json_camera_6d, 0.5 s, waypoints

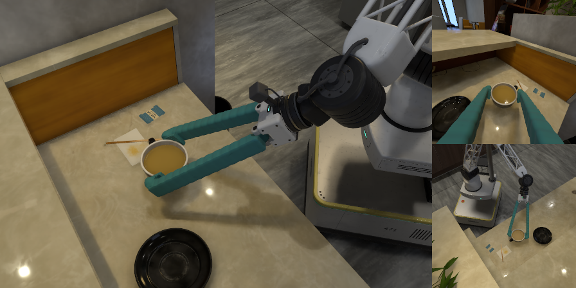R -108 36 823, -76 28 59, 19 -77 61, 102. Camera 1570, 0 -62 -78
{"arm": {"position": [-0.108, 0.036, 0.823], "rotation": [-0.624, -0.577, -0.528, 0.194, -0.768, 0.611], "gripper": 0.102}}

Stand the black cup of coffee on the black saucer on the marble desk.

{"arm": {"position": [-0.106, 0.049, 0.811], "rotation": [-0.630, -0.544, -0.554, 0.129, -0.777, 0.617], "gripper": 0.085}}
